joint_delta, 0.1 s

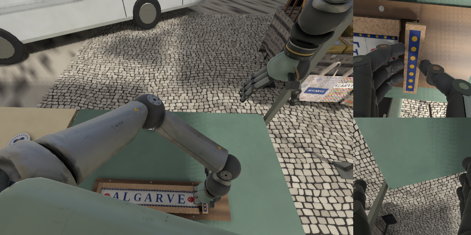R joints 132 28 -123 101 -72 34 68, 532 -177 453, 0 0 -100, 0 100 0, 126, tips 0 -75 145, 23 74 147, 0 74 147, -23 74 147. L joints 67 -7 -116 93 -71 -23 -66, 285 -69 48, -2 4 -100, 21 -98 -5, 19, tips 0 19 145, 23 -18 147, 0 -18 146, -23 -18 147. Torso joints 911. Base. Head 14 53. Camera 128 15 809, 58 15 -80, 24 -97 0

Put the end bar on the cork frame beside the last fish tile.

R500501500500500500500500 L494500495492508495493485t500491497i500504498m500505498r500505498 B500500500 E499500
